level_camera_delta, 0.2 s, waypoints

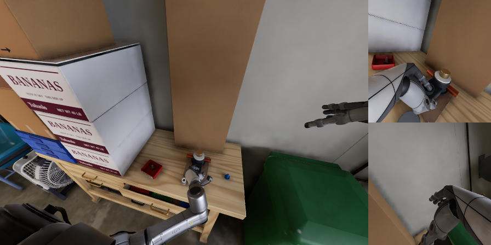R 409 226 318, -39 60 70, 86 -4 51, 104, tips 9 -10 133, 25 112 135, 7 113 135, -11 113 131. L 94 703 421, 54 64 54, 71 0 -70, 13, tips 15 -30 134, 17 -71 136, 7 -47 80, -11 -43 71. Camera 789, 0 62 78, 100 0 0

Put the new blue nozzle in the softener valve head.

R500500500500500500500 L557513486501502499500t500500500i500500500m500500500r500500500
